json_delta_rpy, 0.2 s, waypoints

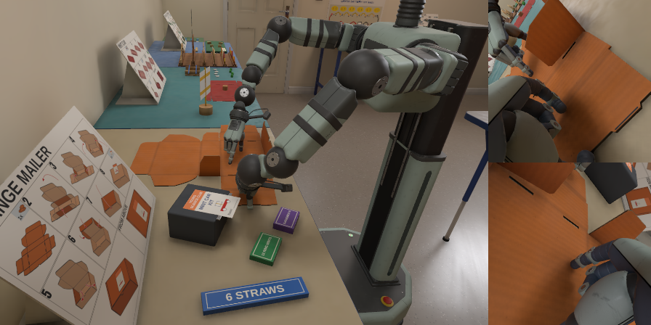R 526 8 811, 1 1 -100, 44 90 2, 60, tips 12 -11 102, 13 85 105, 5 37 62, -8 34 55. L 506 238 801, 1 -12 -99, 1 99 -12, 30, tips 13 -10 91, 13 -69 92, 6 -37 62, -9 -34 55. Base. Camera 609 929 1318, -10 -86 -50, -99 10 4

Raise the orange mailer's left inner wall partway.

{"right": {"position": {"x": -1.6, "y": -3.8, "z": -12.7}, "rotation": {"roll": -0.4, "pitch": 0.4, "yaw": 0.1}, "grip": 0.56, "thumb": {"thumb_x": -1.0, "thumb_y": 5.7, "thumb_z": 0.9}, "index": {"index_x": 0.7, "index_y": -10.8, "index_z": 2.2}, "middle": {"middle_x": 0.0, "middle_y": -0.1, "middle_z": -0.7}, "ring": {"ring_x": 0.0, "ring_y": 0.1, "ring_z": -0.5}}, "left": {"position": {"x": -0.2, "y": -5.1, "z": 1.0}, "rotation": {"roll": -0.3, "pitch": 0.4, "yaw": 0.0}, "grip": 0.37, "thumb": {"thumb_x": 0.3, "thumb_y": 0.3, "thumb_z": 0.1}, "index": {"index_x": 0.0, "index_y": 0.0, "index_z": 0.1}, "middle": {"middle_x": 0.0, "middle_y": 0.1, "middle_z": 0.0}, "ring": {"ring_x": 0.0, "ring_y": -0.3, "ring_z": -0.2}}}
